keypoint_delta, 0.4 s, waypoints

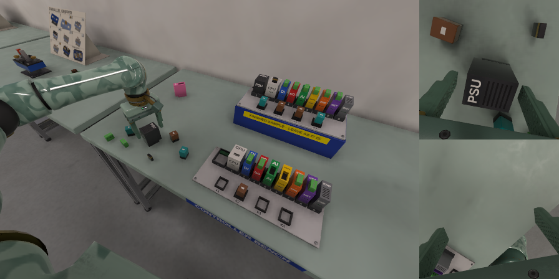R 573 232 88, 0 100 0, 40 0 -92, 110. L -217 420 449, 0 100 -1, -75 -1 -66, 78. Base. Head 22 47. Camera 482, 0 73 69, 100 0 0

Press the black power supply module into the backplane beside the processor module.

R500500500 L500514500544500538457500461 B500500500
